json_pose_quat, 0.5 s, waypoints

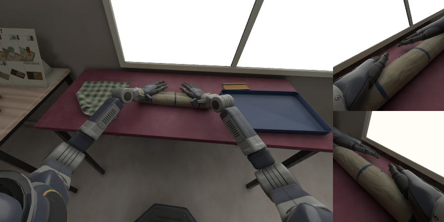R 659 -37 760, 22 38 -90, 88 31 35, 30, tips 55 104 74, 27 143 97, 4 153 102, -17 145 97, -40 123 86. L 660 119 761, 23 -38 -89, -89 30 -36, 28, tips 56 -104 74, 26 -140 101, 5 -153 102, -18 -145 97, -40 -122 85. Base. Camera 110 9 1285, 66 8 -74, 12 -99 0
{"right": {"position": [0.659, -0.037, 0.760], "rotation": [0.015, -0.543, -0.808, -0.228], "gripper": 0.030, "thumb": [0.055, 0.104, 0.074], "index": [0.027, 0.143, 0.097], "middle": [0.004, 0.153, 0.102], "ring": [-0.017, 0.145, 0.097], "little": [-0.040, 0.123, 0.086]}, "left": {"position": [0.660, 0.119, 0.761], "rotation": [0.012, 0.547, -0.805, 0.230], "gripper": 0.028, "thumb": [0.056, -0.104, 0.074], "index": [0.026, -0.140, 0.101], "middle": [0.005, -0.153, 0.102], "ring": [-0.018, -0.145, 0.097], "little": [-0.040, -0.122, 0.085]}, "base": [0.000, 0.000, 0.000]}

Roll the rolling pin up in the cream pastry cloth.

{"right": {"position": [0.675, -0.035, 0.773], "rotation": [0.015, -0.543, -0.806, -0.234], "gripper": 0.029, "thumb": [0.056, 0.104, 0.074], "middle": [0.005, 0.154, 0.102], "ring": [-0.018, 0.144, 0.098], "little": [-0.040, 0.122, 0.086]}, "left": {"position": [0.675, 0.118, 0.773], "rotation": [0.013, 0.547, -0.804, 0.233], "thumb": [0.055, -0.104, 0.074], "index": [0.026, -0.143, 0.097], "middle": [0.004, -0.153, 0.102], "ring": [-0.018, -0.144, 0.098], "little": [-0.040, -0.122, 0.086]}}
